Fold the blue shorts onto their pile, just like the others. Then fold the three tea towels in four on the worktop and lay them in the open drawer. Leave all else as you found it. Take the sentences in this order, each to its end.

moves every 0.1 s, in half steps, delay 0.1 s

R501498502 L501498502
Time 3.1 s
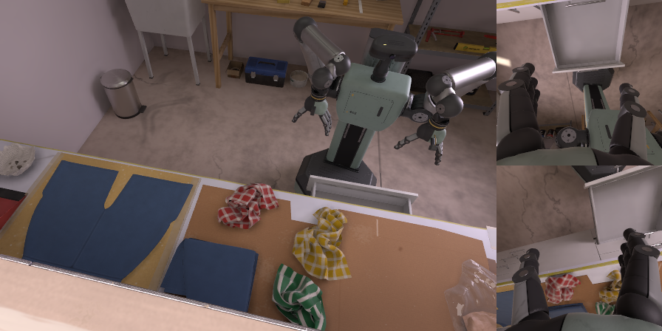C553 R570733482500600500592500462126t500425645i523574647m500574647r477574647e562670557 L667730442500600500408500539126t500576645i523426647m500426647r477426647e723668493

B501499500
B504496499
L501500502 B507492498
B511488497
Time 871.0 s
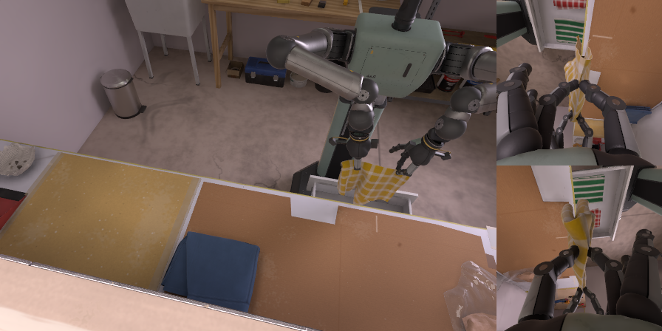C553 R603718418523597498522497598000t500493646i523589640m500509648r477578645e529638467 L637714411479597508479503402000t500509646i523423645m500494648r477422645e720634425

B453547500
B452548500
B452548500
B454546499
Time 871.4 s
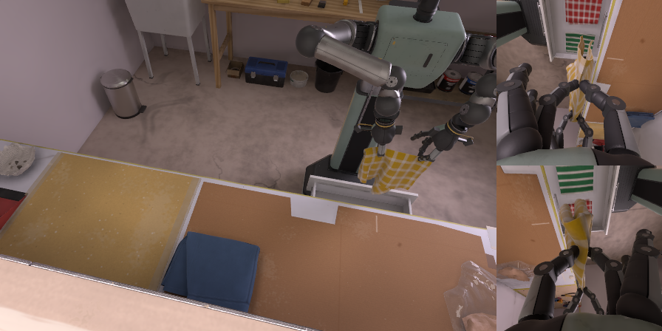C553 R628718434523597498522497598000t500493646i523589640m500509648r477578645e553638483 L661715427479597508479503402000t500509646i523423645m500494648r477422645e745634441

B457544500
B459541500
B463537500
B469531499
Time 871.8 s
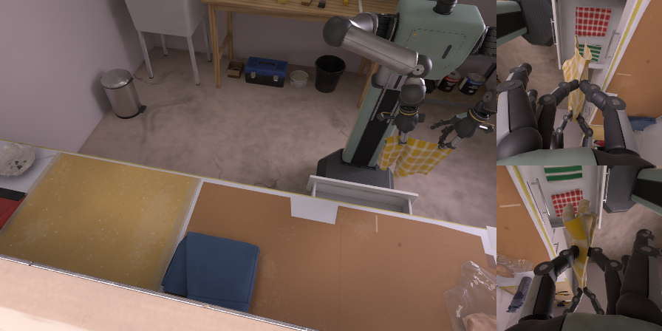C553 R651718448522597498522497598000t500493646i523589640m500509648r477578645e577638497 L685715441479597508479503402000t500509646i523423645m500494648r477422645e768634455

B474526499
B479521500
B487514500
B494507500
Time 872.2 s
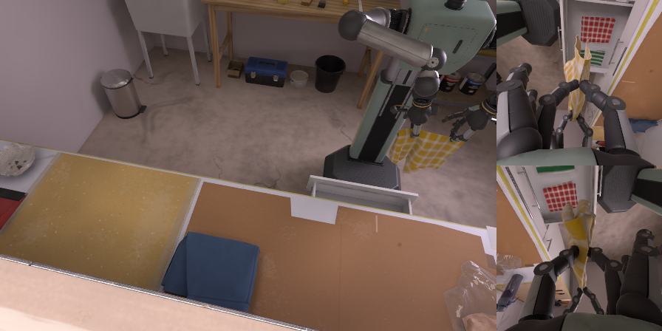C553 R665718457522597498522497597000t500493646i523589640m500509648r477578645e593638507 L698714449479597508479503402000t500509646i523423645m500494648r477422645e784634465

hold
hold
hold
hold
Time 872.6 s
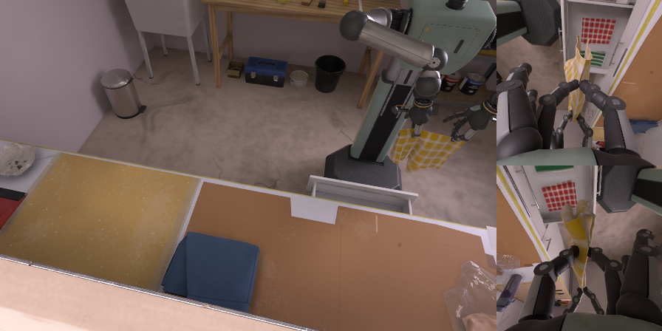C553 R664718456523597499522496597000t500493646i523589640m500509648r477578645e593638508 L698715449479597508479503402000t500509646i523423645m500494648r477422645e784634465

hold
hold
hold
hold
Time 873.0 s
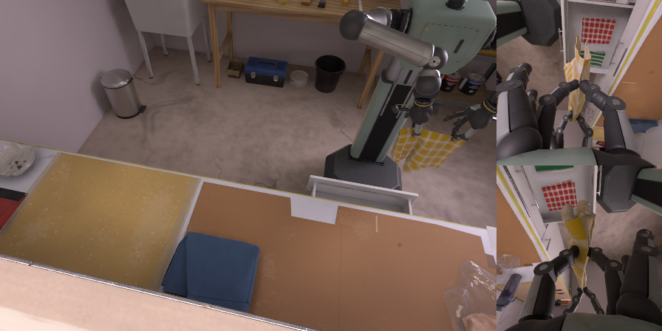C553 R665718457522597498522497597000t500493646i523589640m500509648r477578645e593638508 L698714449479597508479503402000t500509646i523423645m500494648r477422645e785634465

hold
hold
hold
hold
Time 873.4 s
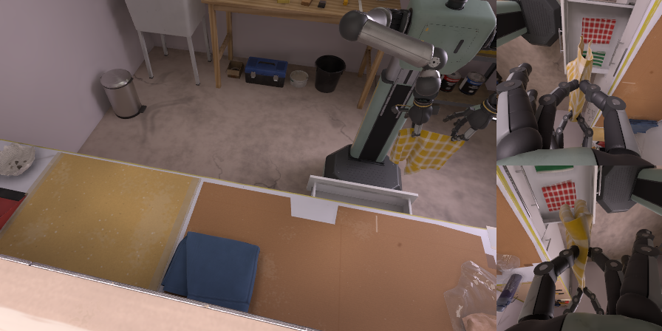C553 R664718457523597498522497597000t500493646i523589640m500509648r477578645e593638508 L698715449479597508479503402000t500509646i523423645m500494648r477422645e785634465

hold
hold
R501504502 L501504502
R501510502e501514498 L501510502e498514499
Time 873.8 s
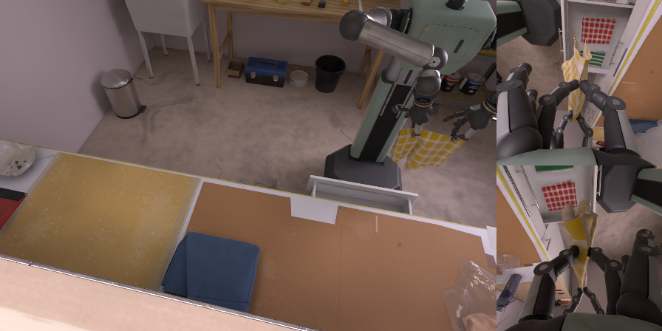C553 R664718457523597498522497597000t500493646i523589640m500509648r477578645e593638508 L698715449479597508479503402000t500509646i523423645m500494648r477422645e785634465

R501518502e501522498 L501518502e498522499
R501524502e502528499 L501524502e498528499
R501530502e502534499 L501530502e498534499
R501538504e501540498 L501538504e498540499
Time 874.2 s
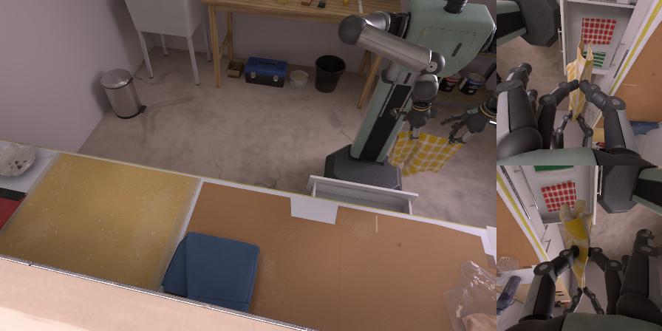C553 R664723457523597498522497597000t500493646i523589640m500509648r477578645e593642508 L698720449479597508479503402000t500509646i523423645m500494648r477422645e785638465

R501542504e501544498 L501542504e497542497
R501548502e501546496 L501548502e497546497
R501544502e501544498 L501544502e497544497
R501538502e501540498 L501538502e498540499
